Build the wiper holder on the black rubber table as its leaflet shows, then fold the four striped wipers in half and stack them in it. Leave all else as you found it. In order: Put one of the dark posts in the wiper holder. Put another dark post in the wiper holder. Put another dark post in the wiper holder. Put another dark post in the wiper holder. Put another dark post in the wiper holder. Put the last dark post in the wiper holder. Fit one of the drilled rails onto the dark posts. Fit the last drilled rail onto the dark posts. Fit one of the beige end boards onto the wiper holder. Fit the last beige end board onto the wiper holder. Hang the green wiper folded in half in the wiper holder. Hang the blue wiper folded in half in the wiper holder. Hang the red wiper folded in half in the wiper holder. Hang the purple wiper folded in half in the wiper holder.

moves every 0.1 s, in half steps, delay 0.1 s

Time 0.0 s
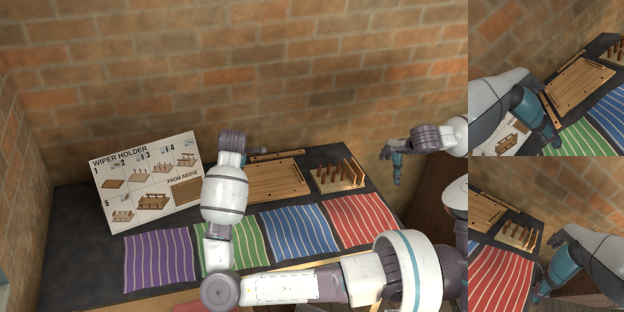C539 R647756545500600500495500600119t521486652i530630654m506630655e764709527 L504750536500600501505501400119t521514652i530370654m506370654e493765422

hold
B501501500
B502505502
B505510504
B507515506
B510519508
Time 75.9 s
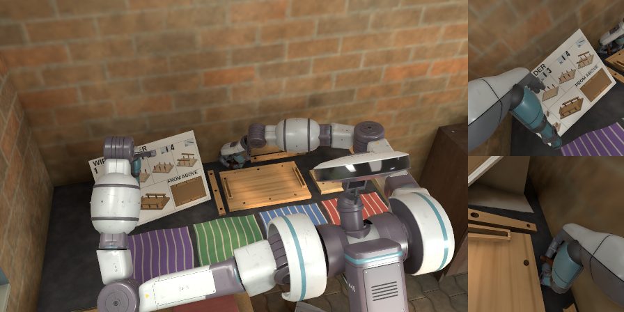C539 R496813613502599513409496541004t524540633i527574634m509554581e632745574 L412750529500600501522501403119t521514652i530370654m506370654e422765414

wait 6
R500504500
hold
R500502500
hold
hold
hold
R500498500
R500494498
R500490498
R500486498
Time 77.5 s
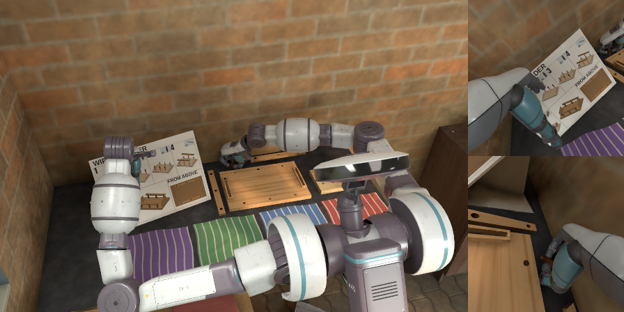C539 R496812613502599513409496541004t524540633i527574635m509554581e632744574 L412750529500600501522501403119t521514652i530370654m506370654e422765414

R501482496
R501480496
R501480496
R501480496
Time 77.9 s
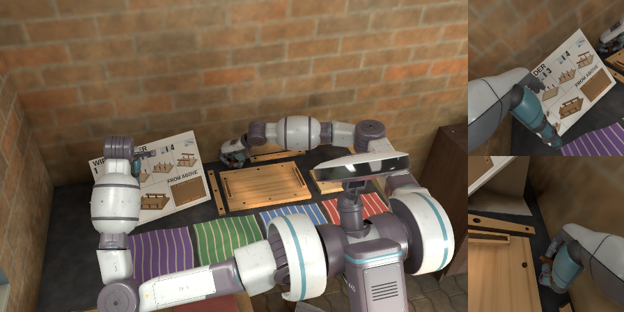C539 R497808612502599513409496541004t524540633i527574635m509554581e632743574 L412750529500600501522501403119t521514652i530370654m506370654e422765414

R501480496
R500480498
hold
R500494500
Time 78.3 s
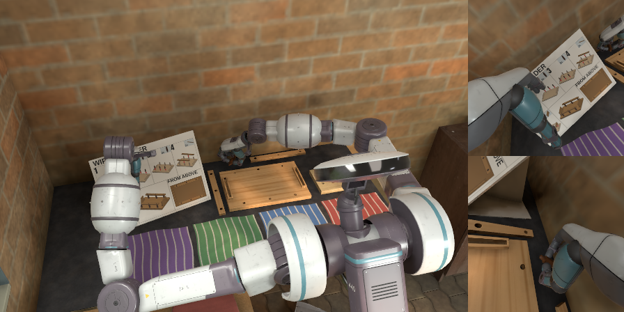C539 R497805612502599513409496541004t524540633i527574635m509554581e633741574 L412750529500600501522501403119t521514652i530370654m506370654e422765414

hold
R500500500
hold
R500496498
R501486494e502486500
R502472490e508476500
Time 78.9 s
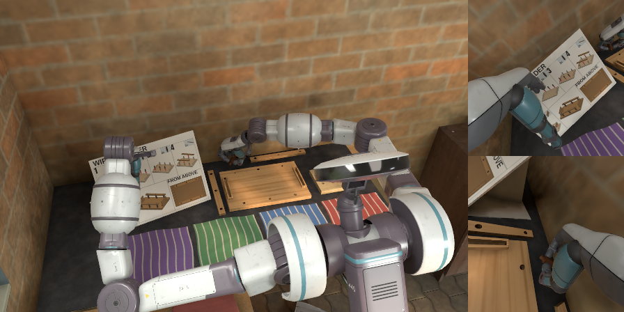C539 R497804612502599513409496541004t524540633i527574635m509554581e633741574 L412750529500600501522501403119t521514652i530370654m506370654e422765414

R505458487
R506448485
R506442483
R506454483496506507500
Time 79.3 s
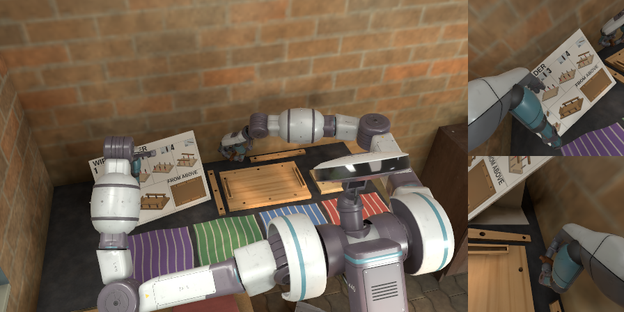C539 R498795609502599513409496541004t524540633i527574635m509554581e635736574 L412750529500600501522501403119t521514652i530370654m506370654e422765414

R505470489494514517500
R505486495493520523500e539512501
R507492497492520525500e539520501
R505496495492520527500e543528500
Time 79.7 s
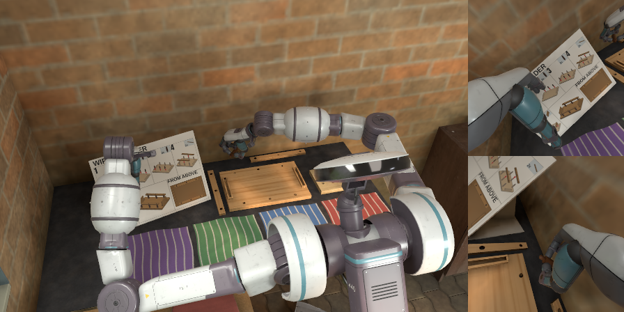C539 R498789607491599509414488550004t524540633i527574635m509554581e640735574 L412750529500600501522501403119t521514652i530370654m506370654e422765414

R505498495494520527500
R505496497494522527500
R505496497492522527500
R505498495492520527500
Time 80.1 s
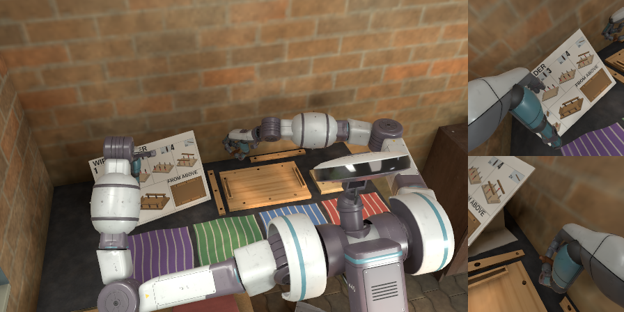C539 R499788606474596507426475563004t524540633i527574635m509554581e648742574 L412750529500600501522501403119t521514652i530370654m506370654e422765414

R505498495494520525500
R503498495494520525500e524552493
R503498495494522525500
R503498495494522527500
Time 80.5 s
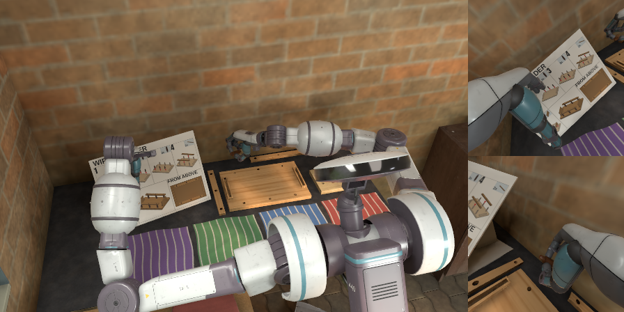C539 R499787605458590507441467574004t524540633i527574635m509554581e653752573 L412750529500600501522501403119t521514652i530370654m506370654e422765414

R503500495492520527500
R503498495492520527500
R503498495494522525500e510566484
R504498493494522525500
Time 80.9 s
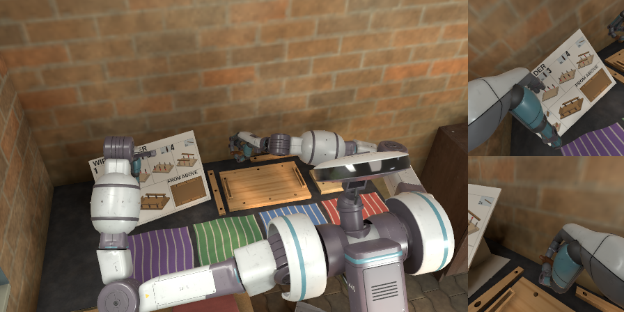C539 R499786604443582510460462583004t524540633i527574635m509554581e656765571 L412750529500600501522501403119t521514652i530370654m506370654e422765414

R503498495494522527500
R503500495494520527500
R501500494494520527500e493568476
R502498492494522525500
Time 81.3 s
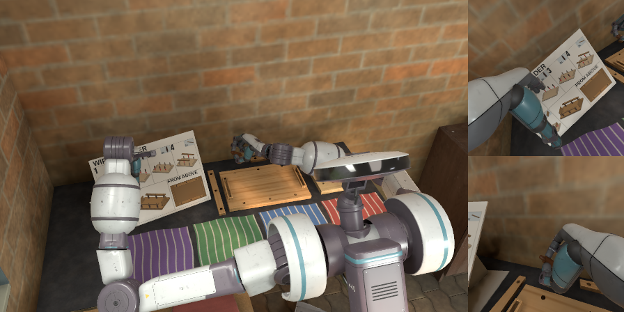C539 R499785603431571515480461590004t524540633i527574635m509554581e657779566 L412750529500600501522501403119t521514652i530370654m506370654e422765414

R500500492494522525500
R500500492494522527500
R501500494494522527500e480566471
R502500492494520527500
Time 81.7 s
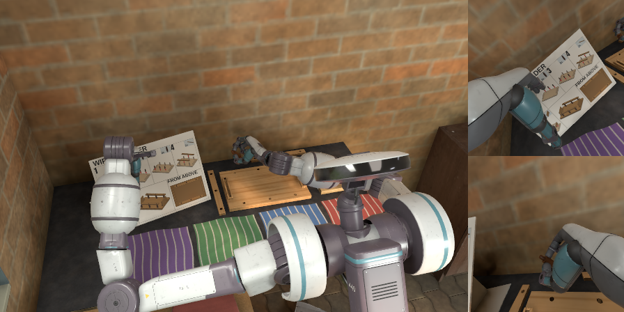C539 R499784602422558523501463593004t524540633i527574635m509554581e654793561 L412750529500600501522501403119t521514652i530370654m506370654e422765414

R500504500500500500500
hold
hold
hold
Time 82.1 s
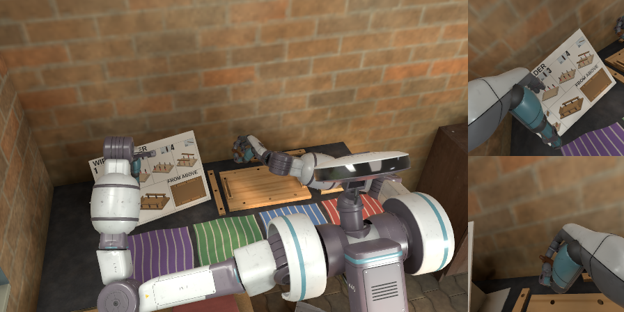C539 R500783603422557524501462593004t524540633i527574635m509554581e654794560 L412750529500600501522501403119t521514652i530370654m506370654e422765414

hold
R500500500500500500500e501494502
Re504484507
R501498502e507472512
Re507470514
hold
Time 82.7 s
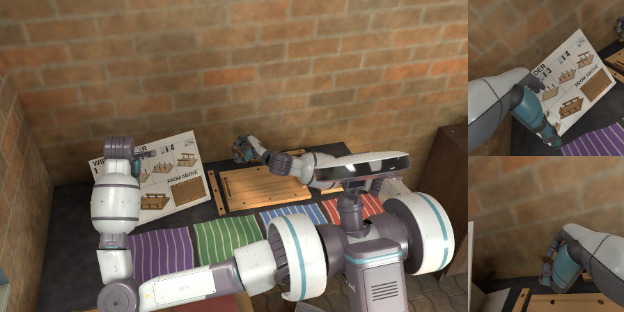C539 R500783603422557524501462593004t524540633i527574635m509554581e654791562 L412750529500600501522501403119t521514652i530370654m506370654e422765414

hold
hold
hold
hold
Re506474512
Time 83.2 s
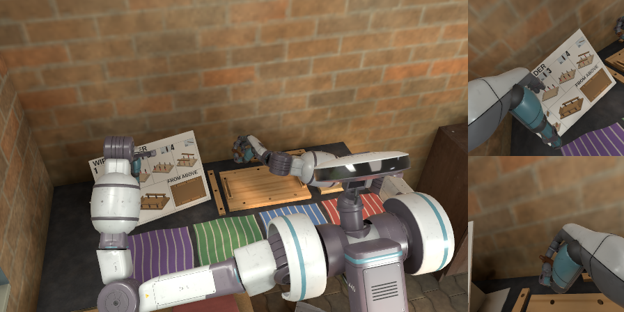C539 R500783603422557524501462593004t524540633i527574635m509554581e655789563 L412750529500600501522501403119t521514652i530370654m506370654e422765414

Re510448521
R500498500e510428527
Re509426525
Re507424524
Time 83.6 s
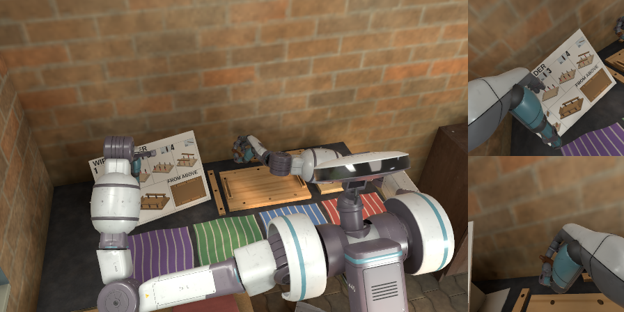C539 R500783603422557525502462593004t524540633i527574635m509554581e656781566 L412750529500600501522501403119t521514652i530370654m506370654e422765414

Re503424521
Re502424519
R500500500e498424516
Re494422515
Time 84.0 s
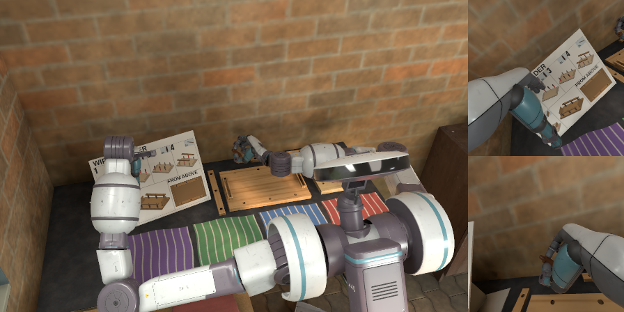C539 R500783603421557525502462592004t524540633i527574635m509554581e657766570 L412750529500600501522501403119t521514652i530370654m506370654e422765414

Re493424513
Re491424510
Re490426508
Re490430506
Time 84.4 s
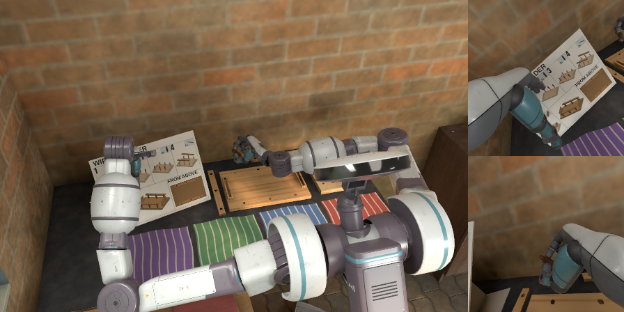C539 R500783603421557525501462592004t524540633i527574635m509554581e656751573 L412750529500600501522501403119t521514652i530370654m506370654e422765414

hold
Re498480501
hold
hold
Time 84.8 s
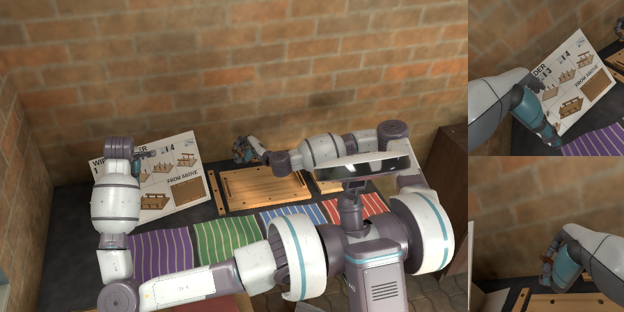C539 R500783603422557525501462592004t524540633i527574635m509554581e655743573 L412750529500600501522501403119t521514652i530370654m506370654e422765414

R500500500
Rt500502500i501496498m500501499
R500502500498500501500
R497504497493500503500
R493508494487502505500
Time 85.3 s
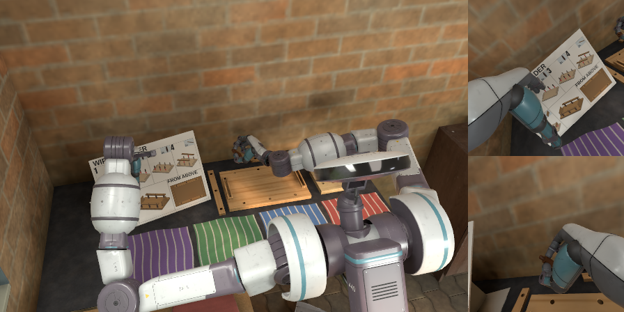C539 R500783603421557524501463593004t524539633i527573634m509555581e655743573 L412750529500600501522501403119t521514652i530370654m506370654e422765414

R490512491482502508500e494512501
R486516491477502511500e492518500
R484520488472504514500e494532499
R483520486468504515500e499558496
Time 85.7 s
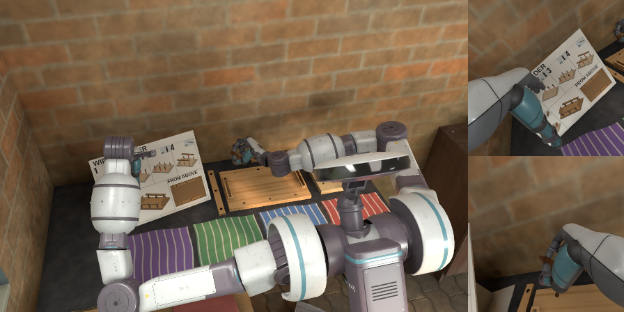C539 R498785601419555519504474596005t524539634i527573634m509555580e654745574 L412750529500600501522501403119t521514652i530370654m506370654e422765414

R484520488470504514500e501566494
R488518491475502511500e501554494
R492512492482502508500e499538496
R493506494488502506500e499530496
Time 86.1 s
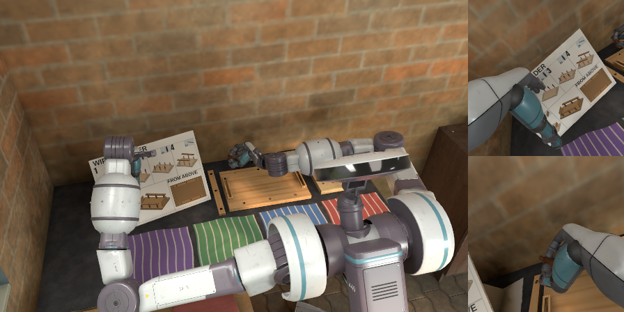C539 R494789598414551510508495600005t524539634i527573634m509555580e653756573 L412750529500600501522501403119t521514652i530370654m506370654e422765414

R497504497495500503500
hold
R502502500
hold
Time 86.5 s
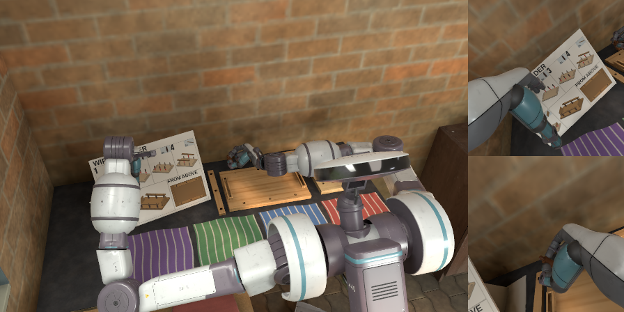C539 R493790598413549507508500600005t524539634i527573634m509555580e653760572 L412750529500600501522501403119t521514652i530370654m506370654e422765414

hold
Rt500504498i500498499
Re498490501
Re497470505
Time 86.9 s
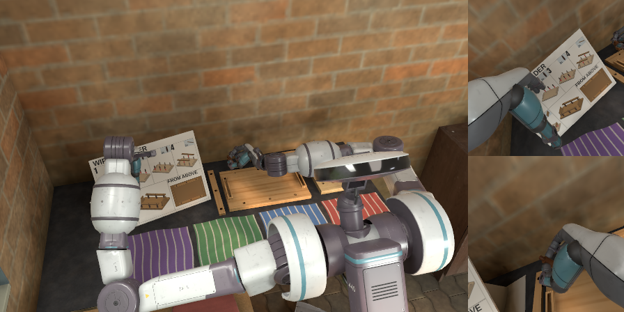C539 R494790597413549507508500600004t524539633i527573634m509555580e653760572 L412750529500600501522501403119t521514652i530370654m506370654e422765414

Re492448508
Re492440508
Re492440506
Re491452504
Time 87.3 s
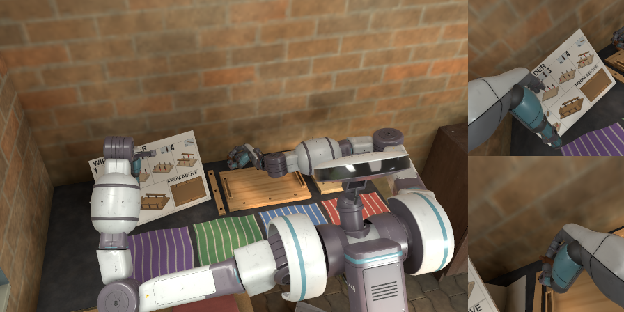C539 R493790597413548507508500600004t524540633i527573634m509555580e652752573 L412750529500600501522501403119t521514652i530370654m506370654e422765414

hold
R500500500498500500500
hold
hold
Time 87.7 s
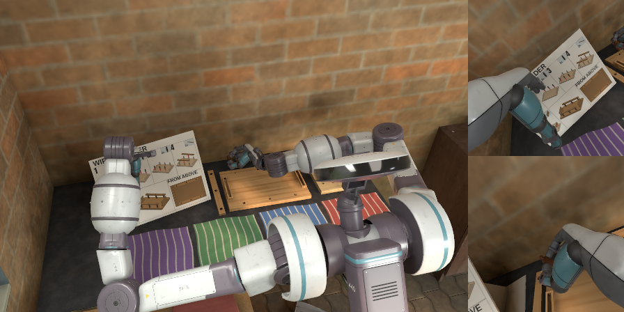C539 R494790597413548507508501600004t524540633i527573634m509555580e651746574 L412750529500600501522501403119t521514652i530370654m506370654e422765414

hold
R499504498
R499508498e500524498
R499514498e503538497
R500518498e501542496
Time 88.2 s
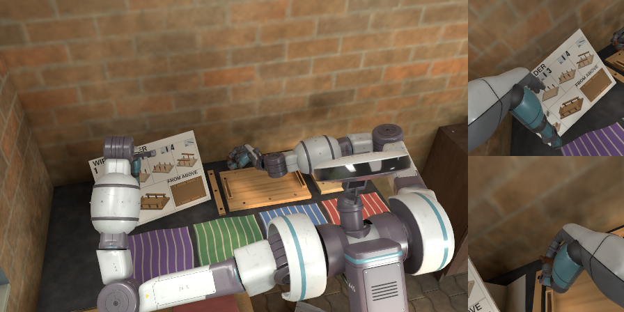C539 R493791597413549507508501600004t524540633i527573634m509555580e651747574 L412750529500600501522501403119t521514652i530370654m506370654e422765414

R499520496502500500500e501540496
R499520494e503542495
R499514496e501538494
R500512498e503534495
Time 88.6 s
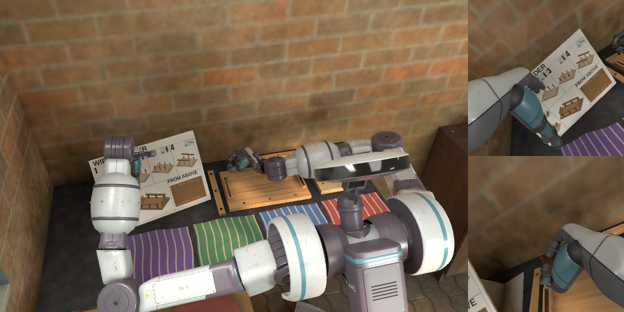C539 R493795596413549507508500600004t524540633i527573634m509555580e652757573 L412750529500600501522501403119t521514652i530370654m506370654e422765414

Re503522497
hold
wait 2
Rt501503499
R500504500e499512498
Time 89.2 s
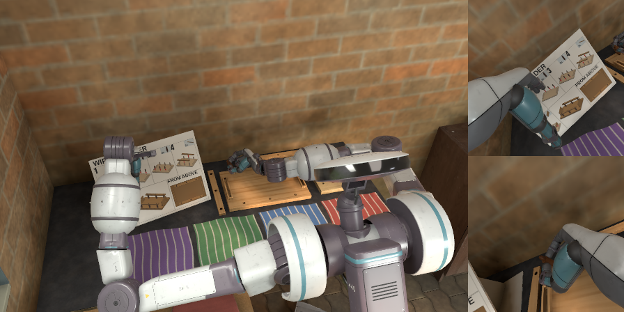C539 R493796596413549507508500600004t524540633i527573634m509555580e652760572 L412750529500600501522501403119t521514652i530370654m506370654e422765414

R500508500e501526494
R502510500e504534493
R504508501e506532493
R508506502e507520496
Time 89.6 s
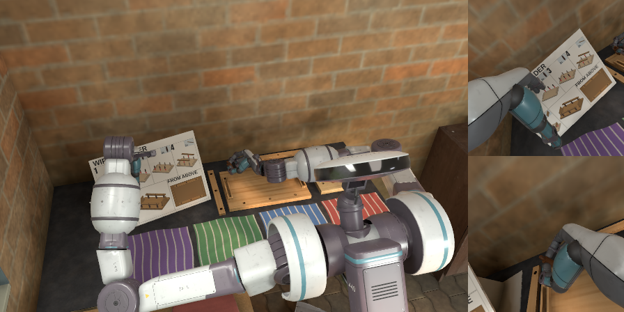C539 R493797596413549507508500600004t524540633i527573634m509555580e652764571 L412750529500600501522501403119t521514652i530370654m506370654e422765414

R510502502
R510500502
R508500500
R504500499
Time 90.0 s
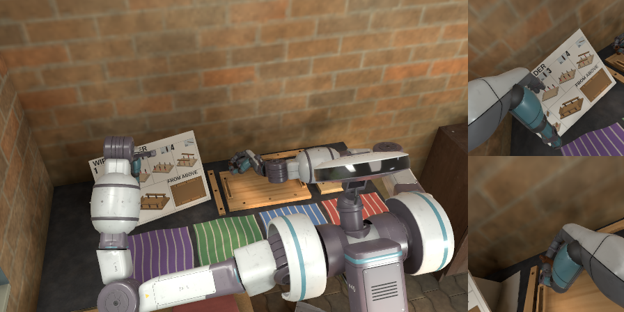C539 R495798597413549508509500600004t524540633i527573634m509555580e655767570 L412750529500600501522501403119t521514652i530370654m506370654e422765414

hold
hold
hold
R502500500
R506502501
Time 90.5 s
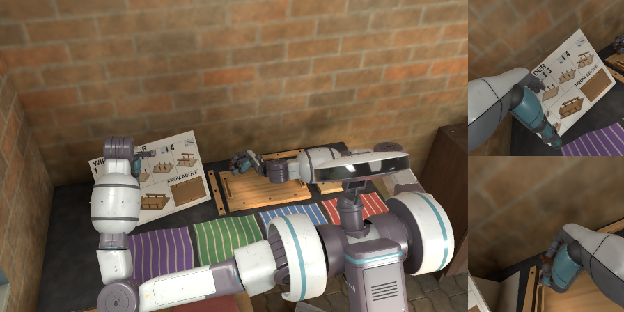C539 R496798597413548507508500600004t524540633i527573634m509555580e655767570 L412750529500600501522501403119t521514652i530370654m506370654e422765414

R510502502
R510504502
R508504502
R508506502
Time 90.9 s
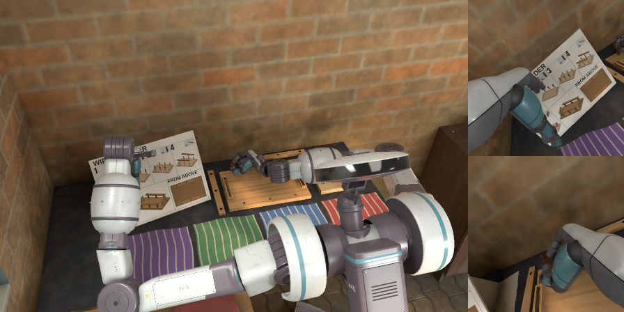C539 R497798597413548507508500600004t524540633i527573634m509555580e656767570 L412750529500600501522501403119t521514652i530370654m506370654e422765414

R506506501
hold
R500504500
hold
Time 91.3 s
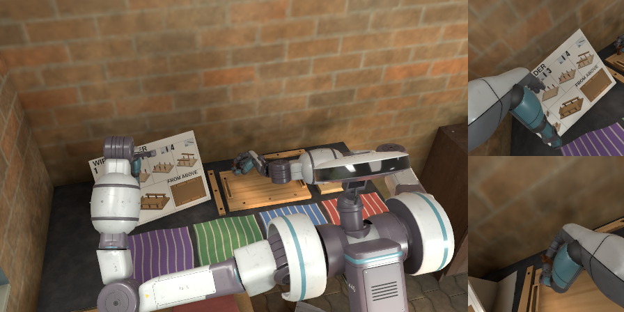C539 R498799597413548507508500600004t524540633i527573634m509555580e657768570 L412750529500600501522501403119t521514652i530370654m506370654e422765414

hold
hold
Rt500502500i500499500
Rt501500500i500499500
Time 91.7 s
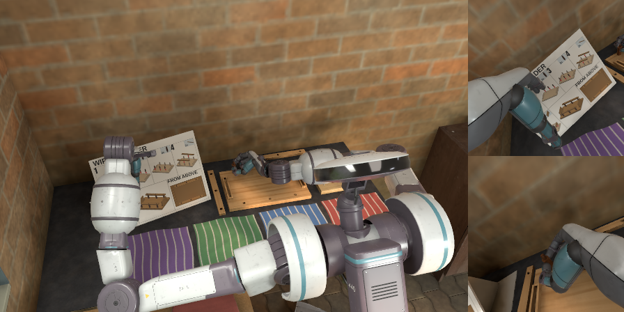C539 R498799597413549507508500600004t524540633i527573634m509555580e657768570 L412750529500600501522501403119t521514652i530370654m506370654e422765414

Rt500499500i500501500
hold
Rt500499500i500501500
Rt500498500i500502500
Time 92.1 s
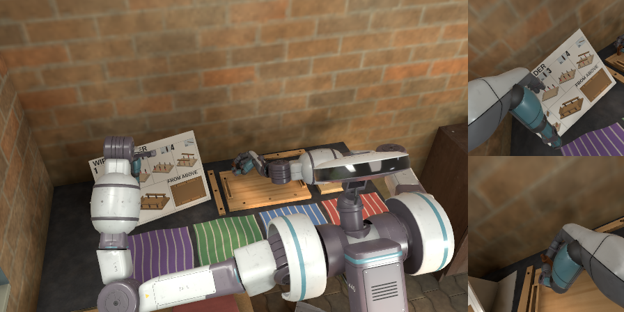C539 R498799597413549507508500600006t525538633i527575635m509555580e657768570 L412750529500600501522501403119t521514652i530370654m506370654e422765414

Rt500494501i499506500m500500501
Rt500492500i499509500m500499506
Rt500495500m500499509
Rm500499509
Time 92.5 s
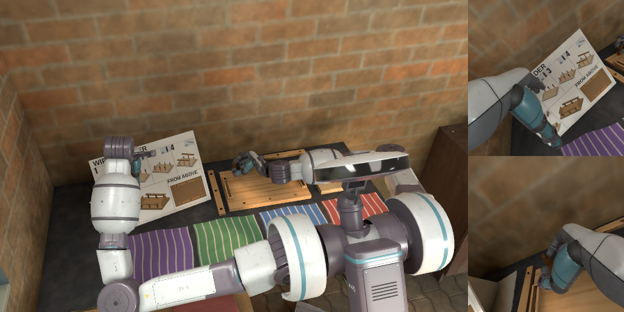C539 R498799597413549507508500600016t525532634i526582635m509555584e657768570 L412750529500600501522501403119t521514652i530370654m506370654e422765414

Rm500500506
Rm500500504
hold
hold
R506494499
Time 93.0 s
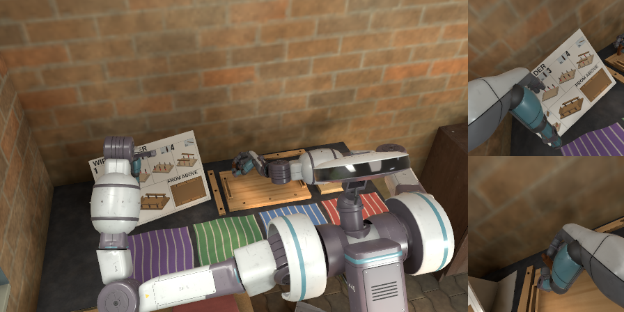C539 R498799597413549507508500600017t525532633i526584635m509554592e657768570 L412750529500600501522501403119t521514652i530370654m506370654e422765414

R513486499
R521476499e520478501
R527468498e524472502
R527456498e526466502
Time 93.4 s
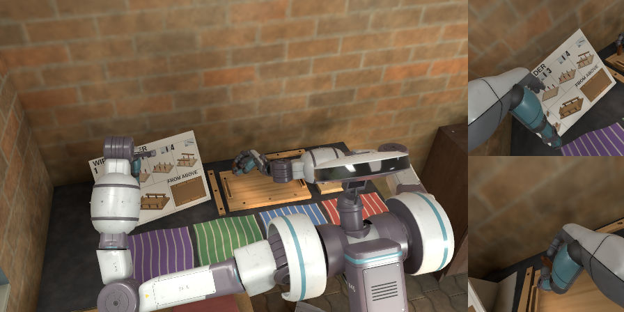C539 R500797597413549508509500600017t525532633i526584635m509554593e659766570 L412750529500600501522501403119t521514652i530370654m506370654e422765414

R525450498e524464503
R519442496e520460503
R519446498500500498500e520462503
R515454495501498488500e509444506
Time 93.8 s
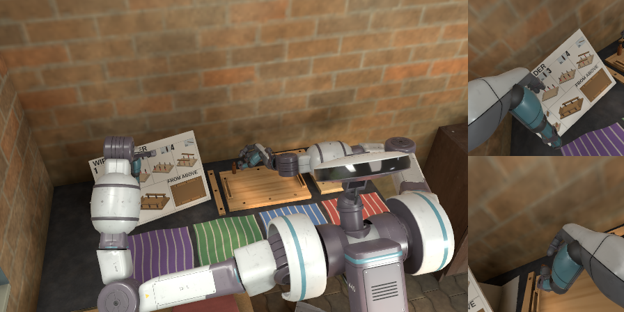C539 R505787596413548508509500600017t525532633i526584635m509554593e665759570 L412750529500600501522501403119t521514652i530370654m506370654e422765414

R516468493501494478500e504428507
R514474493502492472500e503420507
R516478491501492469500e495418505
R514482491501492469500e491418504
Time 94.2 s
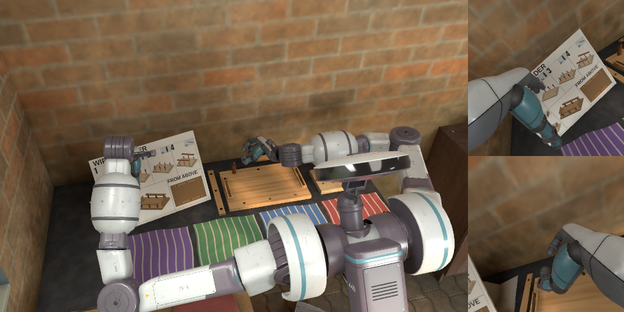C539 R509780595419558506506498600017t525532633i526584635m509554593e666747571 L412750529500600501522501403119t521514652i530370654m506370654e422765414

R514480491501492467500
R514482491501490467500
R514480491501490469500
R512482493502492472500
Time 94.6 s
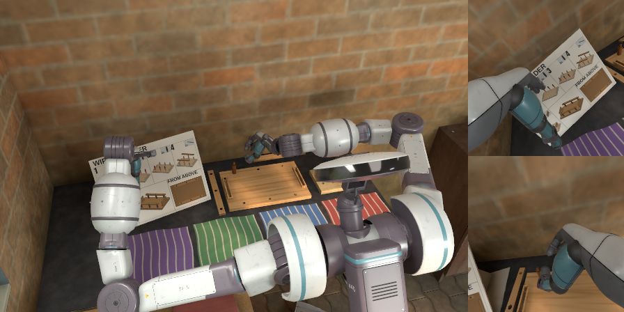C539 R512777593433574502499496600017t525532633i526584635m509554593e664732572 L412750529500600501522501403119t521514652i530370654m506370654e422765414

R510484494502494476500e482444496
R507488496501496480500
R507492497501496486500
hold
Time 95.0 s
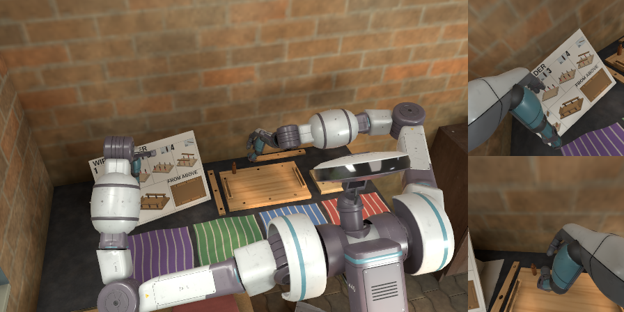C539 R515774592446584500494496600017t525532633i526584635m509554593e662721571 L412750529500600501522501403119t521514652i530370654m506370654e422765414

hold
R500500500
hold
hold
Rt500499501i499502503m500500501
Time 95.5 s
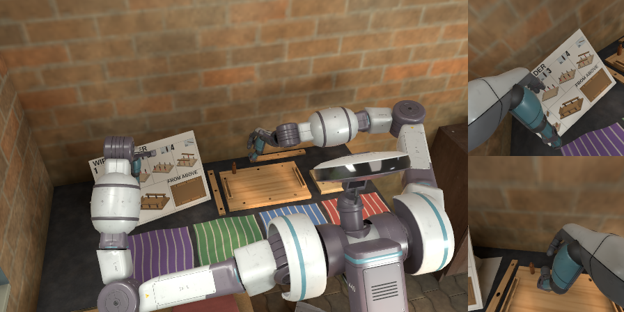C539 R516774592449586500493495600017t525532633i526584635m509554593e661720571 L412750529500600501522501403119t521514652i530370654m506370654e422765414

Rt500492509i499511512m499502514
Rt500479518i500528519m498513538
Rt499467519i502534516m497548557
Rt498466510i504529507m498571546
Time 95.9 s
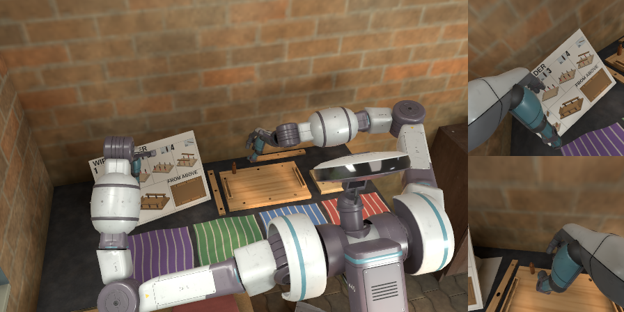C539 R516774592449586500493495600043t525518647i524604652m507559619e661720571 L412750529500600501522501403119t521514652i530370654m506370654e422765414

Rt498476502i505515501m499563524
Rt498488498i503508499m500535504
Rt498494499i502505499m500512500
Rt499497499
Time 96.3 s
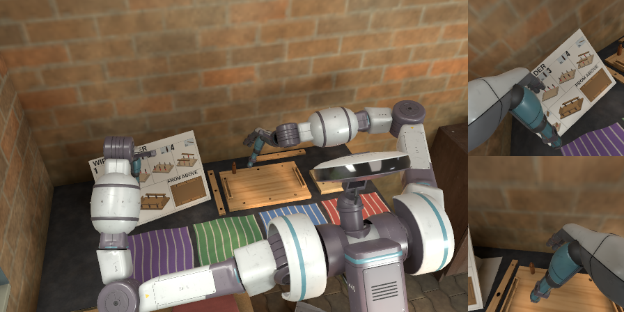C539 R516774592449586500493495600119t522489653i529628654m506628655e661720571 L412750529500600501522501403119t521514652i530370654m506370654e422765414

hold
hold
hold
Rm500500499
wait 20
R508500500500500498500t500508501i500494501m500496500
R517500498499500496500t500511501i500490501m500492500
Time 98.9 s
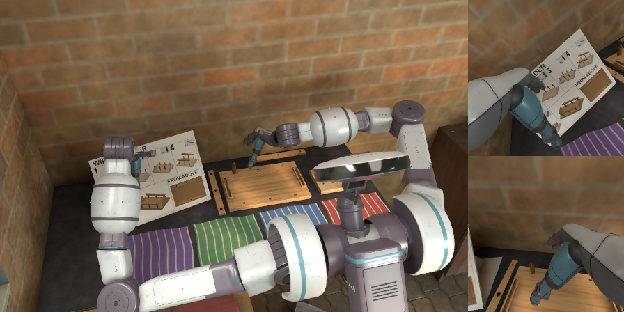C539 R516774592449586500493495600119t521486652i530630653m506630654e661720571 L412750529500600501522501403119t521514652i530370654m506370654e422765414

R529500499500498492500t500513501i500488501m500489500
R539500499500498490500t500512500i500489500m500489500e529482490
R551500500501498488500t500511500i500490500m500489500e538478488
R556498497501496486500t500511500i500489500m500489500e540480487
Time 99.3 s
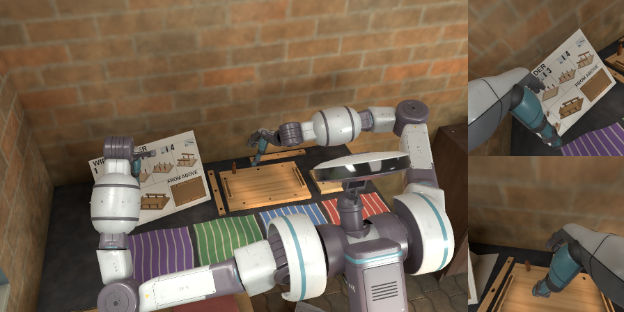C539 R521774591453588500492496600097t522500653i530617655m506619654e665718570 L412750529500600501522501403119t521514652i530370654m506370654e422765414

R558498497502496484500t500511500i500489500m500489500e538478486
R560502497502496484500t500512500i500489500m500489500e540480485
R558498497501496486500t500511500i500489500m500489500e541478483
R558504497499496485500t500510500i500489500m500488500
